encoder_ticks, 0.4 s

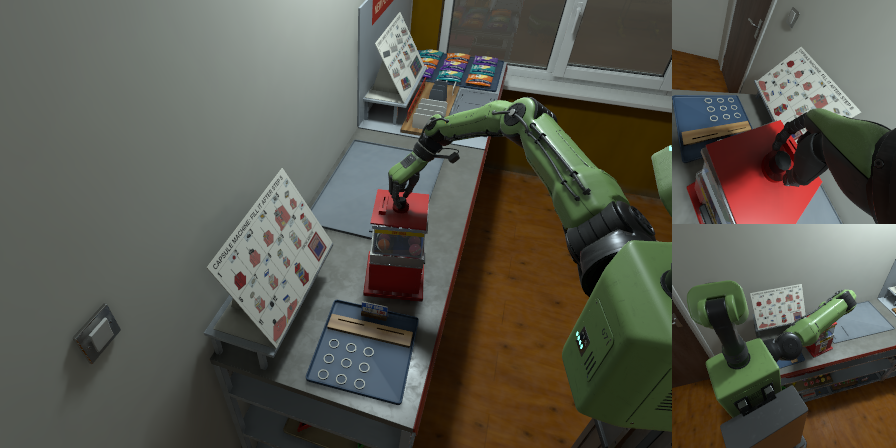R joints -53 101 52 54 81, 383 -639 337, 0 0 -100, 90 44 0, 10, tips -2 30 124, 32 67 126, 7 44 70, -10 41 62. Torso joints 912. Base. Camera 447 434 1210, 9 -73 -67, -99 -10 -2
1447,3200,2637,2659,2964,10,-2,30,124,32,67,126,7,44,70,-10,41,62,912,0,0,2048

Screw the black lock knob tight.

1447,3200,2637,2658,2964,0,5,44,124,25,53,123,7,44,70,-10,41,62,912,0,0,2048
